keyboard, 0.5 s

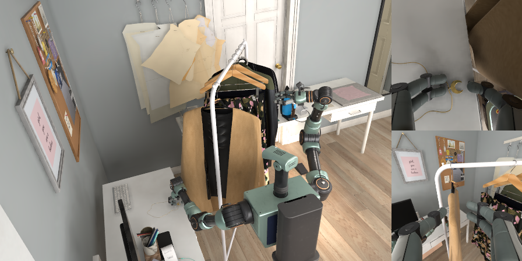R 352 775 1471, -94 15 32, 32 -1 95, 36, tips 0 -27 145, 12 26 147, -12 26 147. L -277 1544 1533, -8 97 21, 99 7 9, 33, tips 0 26 129, 12 -24 130, -12 -25 130. Camera 1545, -5 53 84, 99 10 0

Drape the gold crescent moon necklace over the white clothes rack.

L> f1 x13 thumb 0 -6 0 index 0 8 0 middle 0 7 0
